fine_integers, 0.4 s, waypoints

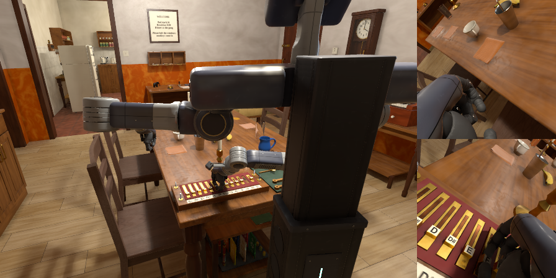R 358 176 793, 3 11 -99, 96 28 6, 2, tips 18 34 106, 19 56 108, 7 45 63, -10 43 56, -22 41 51. L 500 467 933, 0 0 -100, -99 16 0, 14, tips 18 -26 107, 17 -67 108, 7 -44 74, -10 -40 66, -21 -39 59. Base. Camera -535 271 1375, 93 -6 -36, -7 -100 -1
35750,17636,79265,-18498,-24775,-1655,223,1771,3355,10625,1862,5622,10819,673,4535,6275,-987,4289,5566,-2171,4133,5087,50009,46702,93327,20381,-23898,58,1405,1768,-2638,10687,1750,-6730,10761,662,-4357,7447,-974,-4030,6586,-2104,-3907,5908,0,0,0

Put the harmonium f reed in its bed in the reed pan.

35784,17661,78952,-19001,-25531,-564,0,1637,3755,10339,2054,4517,10123,674,4544,6277,-1001,4317,5550,-2132,4133,5083,50033,46685,93325,20377,-23896,57,1378,1766,-2594,10681,1817,-6750,10735,663,-4359,7414,-979,-4027,6586,-2121,-3913,5896,1,-3,-3
